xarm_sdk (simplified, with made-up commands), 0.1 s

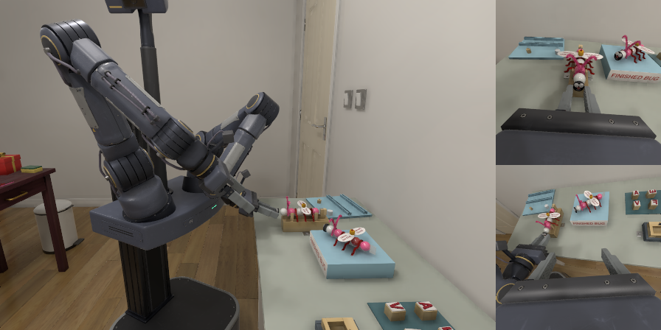R 424 -166 198, 47 54 -70, 64 -75 -15, 89. L 424 58 61, 80 43 -41, 46 -89 -1, 21. Base. Camera 710 -710 442, -43 86 -25, 89 45 0
right.set_servo_cartesian([424.4, -165.8, 198.3, -168.2, -44.2, 32.4])
right.set_gripper_position(687)
left.set_servo_cartesian([423.6, 58.1, 61.5, -178.5, -65.5, 26.3])
left.set_gripper_position(161)
base.move(0.0, 0.0, 0.0)

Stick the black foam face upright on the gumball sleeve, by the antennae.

right.set_servo_cartesian([424.6, -165.8, 198.2, -168.3, -44.2, 32.5])
left.set_servo_cartesian([424.9, 58.7, 60.9, -178.5, -65.5, 26.3])
left.set_gripper_position(146)
base.move(-0.1, -0.1, 0.0)
